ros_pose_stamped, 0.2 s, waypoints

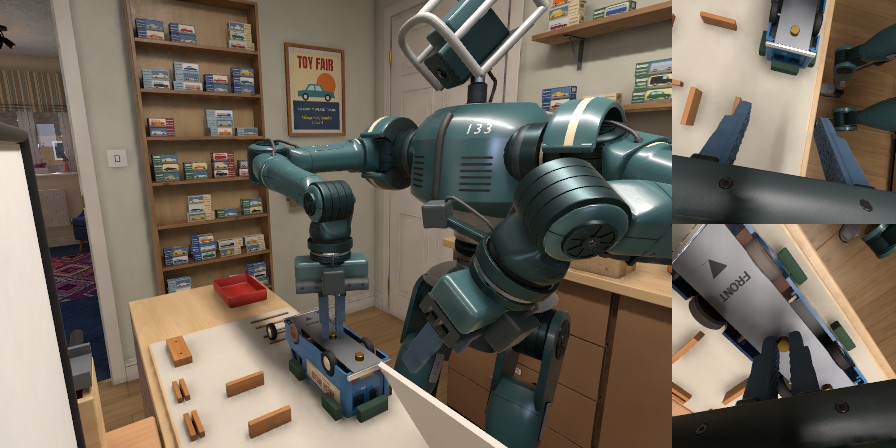R 420 -5 96, 0 0 -100, -84 55 0, 11. L 447 212 166, -6 -57 -82, -99 13 -1, 60. Base. Camera 773 432 390, -63 -75 -21, -76 64 -2
right_pose: {position: {x: 0.4201, y: -0.0055, z: 0.0962}, orientation: {x: 0.474, y: -0.880, z: 0.000, w: 0.000}}
right_gripper: {position: 0.0112}
left_pose: {position: {x: 0.4470, y: 0.2117, z: 0.1660}, orientation: {x: 0.630, y: -0.717, z: 0.200, w: 0.221}}
left_gripper: {position: 0.0603}
base: {forward: 0.0000, left: 0.0000, turn_left: 0.000}

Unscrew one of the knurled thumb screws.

right_pose: {position: {x: 0.4205, y: -0.0049, z: 0.0962}, orientation: {x: 0.398, y: -0.917, z: 0.000, w: 0.000}}
right_gripper: {position: 0.0262}
left_pose: {position: {x: 0.4471, y: 0.2119, z: 0.1658}, orientation: {x: 0.630, y: -0.717, z: 0.200, w: 0.221}}
base: {forward: -0.0001, left: -0.0002, turn_left: 0.000}
